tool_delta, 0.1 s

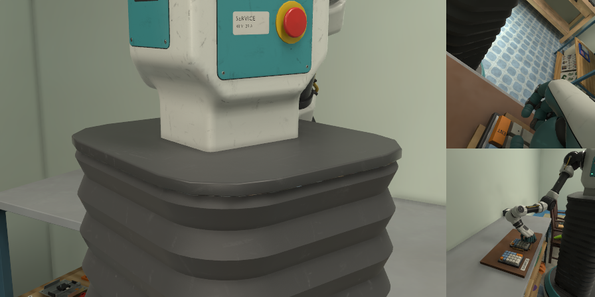R -56 436 1221, -1 100 0, -57 0 -82, 15, tips 17 26 107, 17 68 108, 7 43 74, -10 40 66, -21 40 59. Base. Camera 485, 0 22 97, 100 1 0

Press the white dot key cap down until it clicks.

R500500500500500500499t500500500i500500500m500500500r500500500l500500500 B500500500
